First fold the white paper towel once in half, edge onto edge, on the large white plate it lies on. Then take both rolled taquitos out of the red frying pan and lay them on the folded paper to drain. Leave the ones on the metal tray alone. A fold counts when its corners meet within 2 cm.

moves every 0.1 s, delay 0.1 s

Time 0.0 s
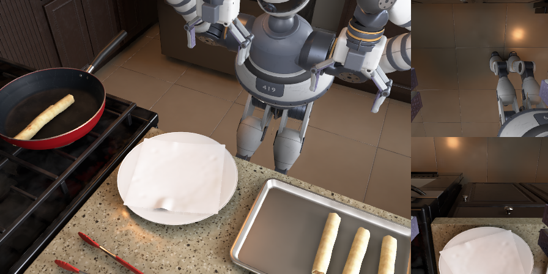C544 R505622444500600500589500455120e471593495 L573628411500600500411500545120e630603428

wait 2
R503501499500499498500
R507502496499498495500
R512503494498497492500e497501500
R517504492498496488500e497501501
R522503490497496484500e495503501
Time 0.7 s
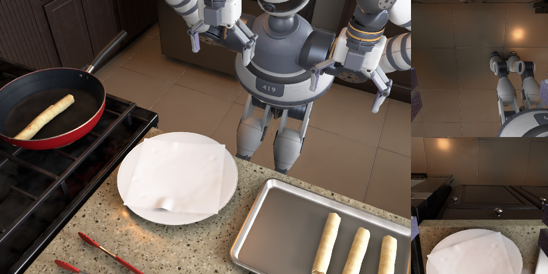C544 R510623442511599498591489459120e470593494 L573628411500600500411500545120e630602428

R526502487496496481500e494505500
R530499484494496478500e493505500
R532495481493497475500e491506500
R533489478491498472500e490507501
R532482474490501469500e489508501
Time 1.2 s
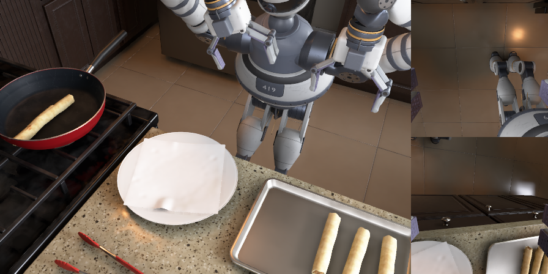C544 R526621433551586490580449468120e466596494 L573628411500600500411500545120e630603428

R528475469489504467500e488509501
R521469463487508466500e487508502
R513465458485512467500e487508503
R503465454481514471500e489507503
R496467453474515479500e492505504
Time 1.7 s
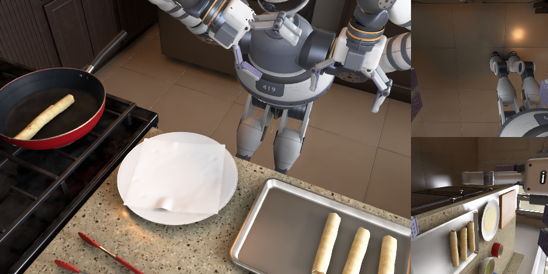C544 R536605413584540464534409479120e462600494 L573628411500600500411500545120e630603428

R492471455467517490500e496500506
R489476459462520501500e500496507
R484481464460523511500e502493508
R476486468462526518500e503493508
R468489472466530523500e505491508
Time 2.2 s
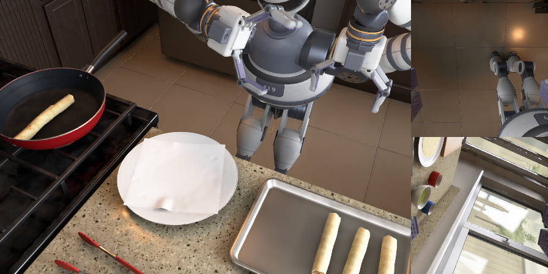C544 R529593392563505423542414529120e462598497 L573628411500600500411500545120e630603428

R457493475474534522500e507491507
R444487478487539507500e509491505
R434481480502539475500e512491500
R433480484510534444500e514491496
R443487490509528427500e515493494
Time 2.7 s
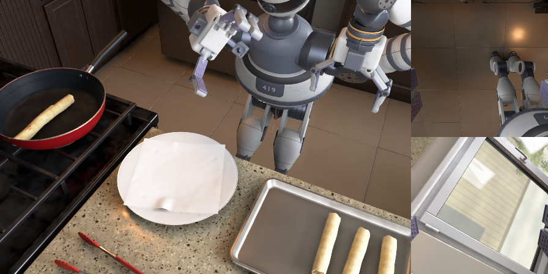C544 R500585381502493400538408507120e466594498 L573628411500600500411500545120e630603428

R454501495507525424500e515495492
R465516499507523431500e514496492
R475532502510521441500e512497493
R484545504514519452500e510498492
R491551506517516462500e509499492
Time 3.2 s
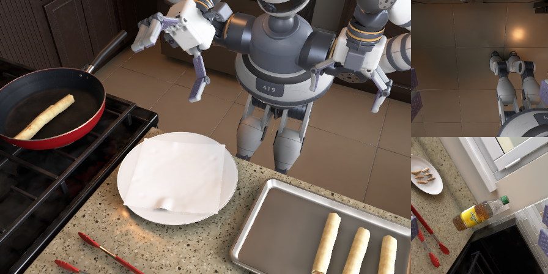C544 R482597380472530409429429498120e472592494 L573628411500600500411500545120e630603428

R497551508517513469500e508500493
R502548511517512473500e507501493
R506539512516510476500e506501494
R509534512514509479500e506501494
R510530512513508481500e505501494
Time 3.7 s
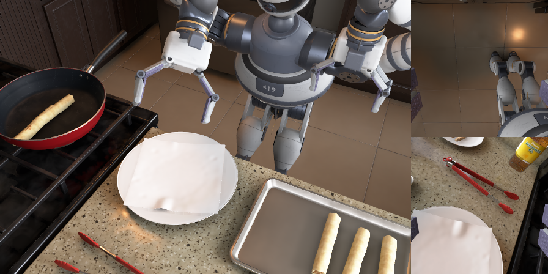C544 R484620386479567428404473502120e475593491 L573628411500600500411500545120e630603427

R511524512512507483500e504501495
R511517510509506485500e503501496
R509514508508505488500e503501496
R508510506506503491500e503501497
R506507505505502494500e502501498
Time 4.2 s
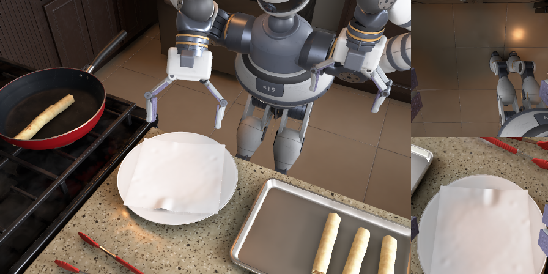C544 R489630391492581442401497510120e477593489 L573628411500600500411500545120e630603428

R504505503503501496500e501501498
hold
hold
hold
R505509498500500497486e494505497
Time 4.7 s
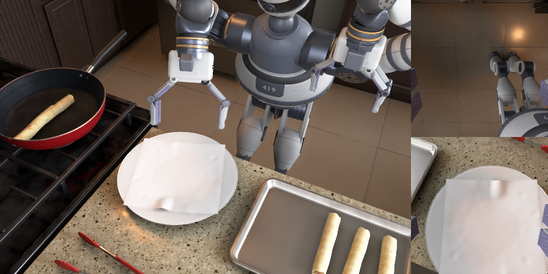C544 R490631391494583444401500511120e477593488 L573628411500600500411500545120e630603427

R511519495499500494461e488511494
R516529492499500491500e484517490
R520533490499500489460e486517489
R521537491498500489460e488515490
R518539492498500490463e490514491
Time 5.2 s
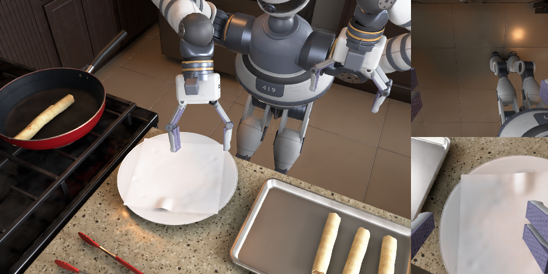C544 R499646387507582443402516511075e471601484 L573628411500600500411500545120e630603428

R511537495499500493500e493512493
R505533498
R501524500500500499500
R500516501
R501508500
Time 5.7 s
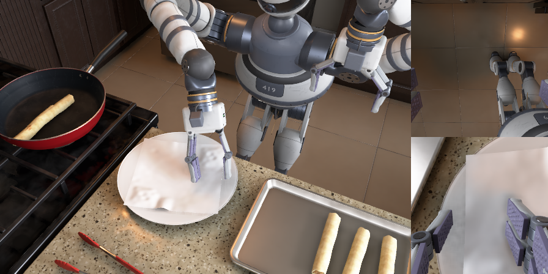C544 R502661386512581442403523511059e469605481 L573628411500600500411500545120e630603428

R503502499
R508502499
R512502499
R514502499
R513502499
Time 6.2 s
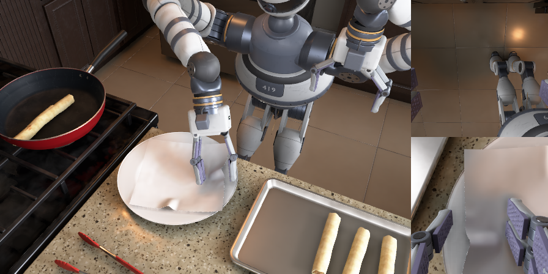C544 R506661386512581442403522511059e472604480 L573628411500600500411500545120e630603427

R509502499
R505502499
hold
hold
hold
R499502500500500499495
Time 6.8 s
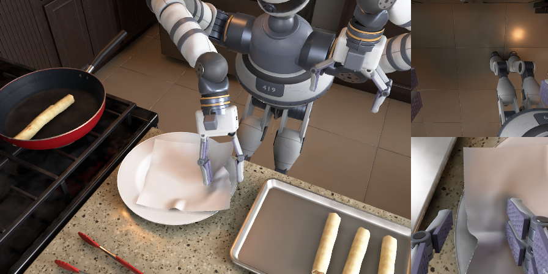C544 R509661385512581442403522511059e473604479 L573628411500600500411500545120e630603427

R498503500500500499490
R497503500
R497502500501500500486
R498502500
R498502500500500499495
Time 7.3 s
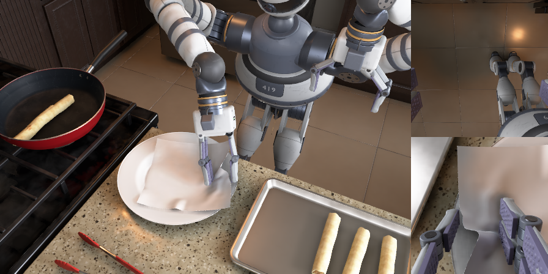C544 R507661386512581442403522511044e472604479 L573628411500600500411500545120e630603427

R497502500
R498502500500500500493
R498502500
R498502500500500500495
R497502500
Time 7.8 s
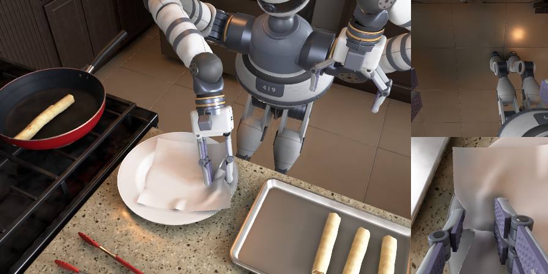C544 R506662386512581442403522511028e471604480 L573628411500600500411500545120e630603427

R498502500500500499494
R497502500
R498501501500499500495
R497500501
R497497500501500500495
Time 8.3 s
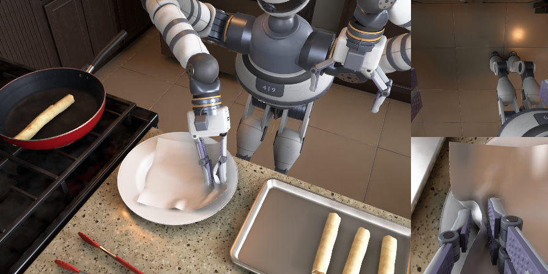C544 R504662386512581442403522510018e470605480 L573628411500600500411500545120e630603427

R496496500
R497496500500500500497
R497496500
R497496500
R498497500
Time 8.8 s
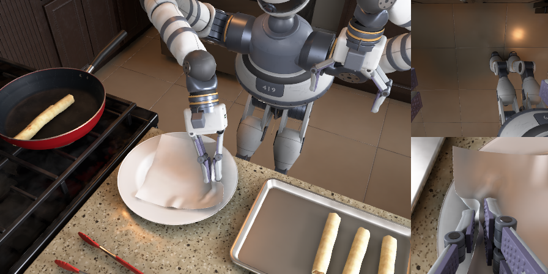C544 R502660386512581442403522511010e469605481 L573628411500600500411500545120e630603428

hold
hold
R500500500500500500495
R500500500500500500495
R500500500500500500495
hold
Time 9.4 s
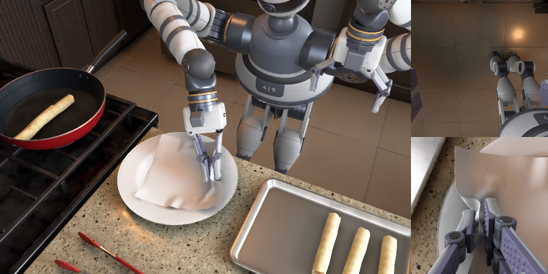C544 R502660386512581442403523511002e469605481 L573628411500600500411500545120e630603427

hold
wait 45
R499499500
R496490499500500501500
R492480499500500502500
R486476499500500503500
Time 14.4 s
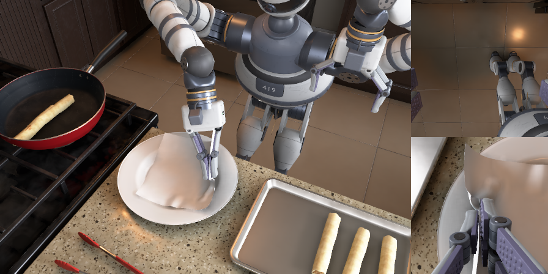C544 R500655386511581442403521511002e469604482 L573628411500600500411500545120e630603427

R481477500
R478482501501500501500
R479486502
R487492501
hold
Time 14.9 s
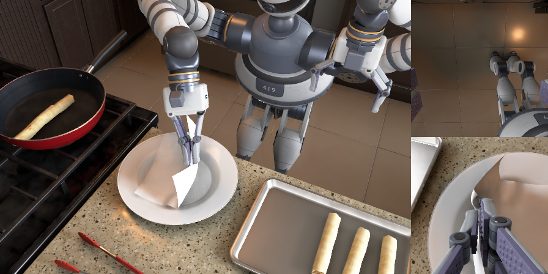C544 R491646386510582443402519511002e466604484 L573628411500600500411500545120e630603427

hold
hold
hold
hold
hold
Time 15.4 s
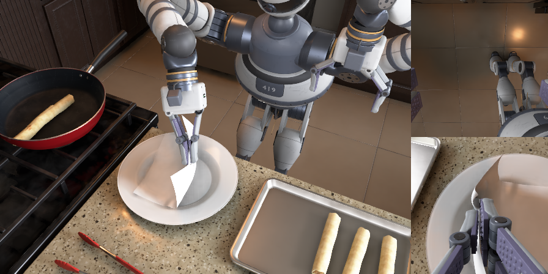C544 R491647386510582443402519511002e466604484 L573628411500600500411500545120e630603427

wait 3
R499499503495504501500
R499499506489508502500
R499498508487509503500e496485522
R500498509486510503500e498487519
R499498508486510502500e501488517
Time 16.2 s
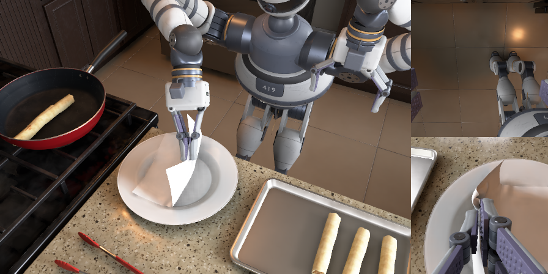C544 R490646389500572431403518519002e465598492 L573628411500600500411500545120e630603428

R500498508487510502500e503490514
R500497508488509502500e501494509
R500497507489508502500e498499504
R499498503493505501500
R499500500497502500500
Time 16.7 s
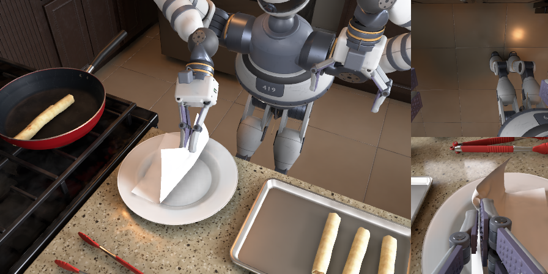C544 R490645393485554417407520530002e465596496 L573628411500600500411500545120e630603427

hold
R500500500
hold
L498500499500500500468
L489500496498503502500
L478500492496506504460
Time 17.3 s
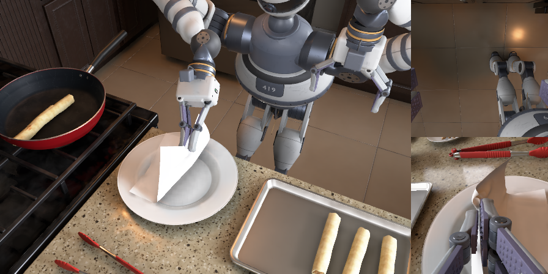C544 R490645393485553417407520530002e465596496 L572628411499600500411500545120e629602427

L467499487494509507460
L458498484493512508460
L453498482492513509460
L451499481491513510462
L451499481491514511500e477503491
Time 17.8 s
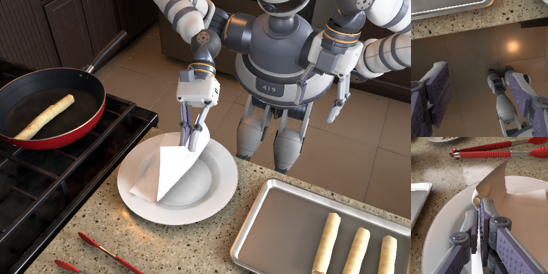C544 R490645393485553417407520530002e465596496 L552627403486599490422495562047e617600424

L451498481491514511500e476505491
L451498481491514510500e476505492
L450498482491514510500
L451497482491513511500
L451499481492513511500
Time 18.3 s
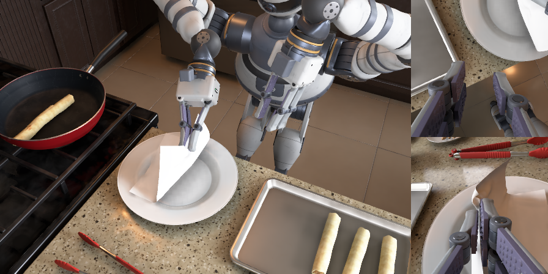C544 R490645393485553417407520530002e465596496 L526626393466592482441494581031e603603421

L451498481491514511500
R500500500 L451498481491514511500
L451498482491513511500
L452499483491512510500
L458506490493509508500e473515498
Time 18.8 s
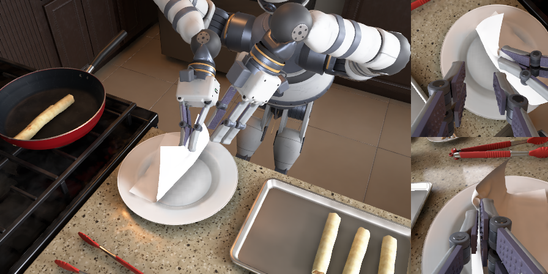C544 R490645393485553417407520530002e465596496 L500626384446582481464498593031e586608419

L466512497495506506500e480515496
L475516502
L481516504499501502500
L486516503
L489513500
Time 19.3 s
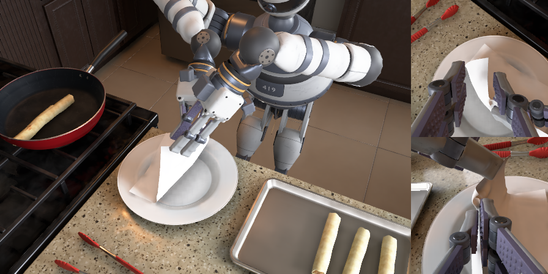C544 R490645393485553417407520530002e465596496 L485633383439577481471501596031e578614418

L491511498
L493509497
L496505499
L498502500
hold
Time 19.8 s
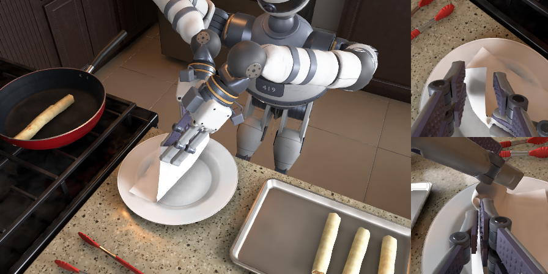C544 R490645393485553417407520530002e465596496 L481637382439577481471501596031e575615419

hold
hold
L501500500500500500469
hold
hold
hold
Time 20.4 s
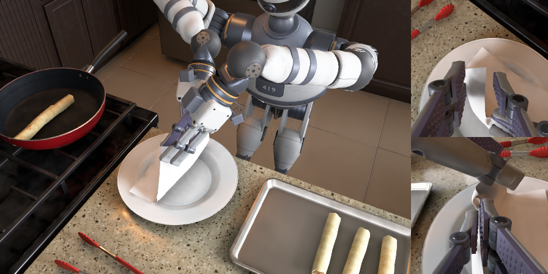C544 R490645393485553417407520530002e465596496 L482638382439577481471501596028e576615418

hold
hold
hold
L500501498503496501500
L500502496507492502500
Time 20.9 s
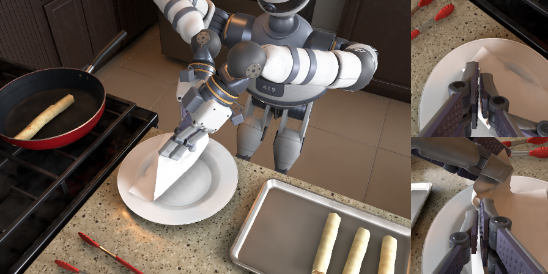C544 R490645393485553417407520530002e465596496 L482638382439577481470500596002e576616418

L501502495511489503500
L501502495512488504500
L501503496512488504500
L501503495512488504500
L501503495512488504500
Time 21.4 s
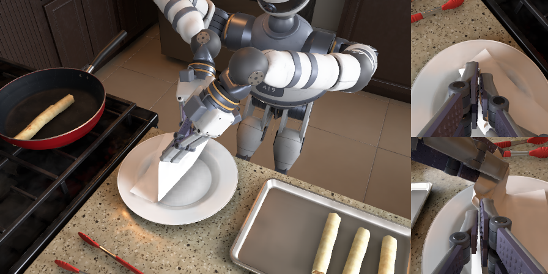C544 R490645393485553417407520530002e465596496 L482639380438577484452479585002e575617418

L501503495512487503500
L501503494512487503500
L501503495512488504500
L501503495511488504500
L501503495511488503500
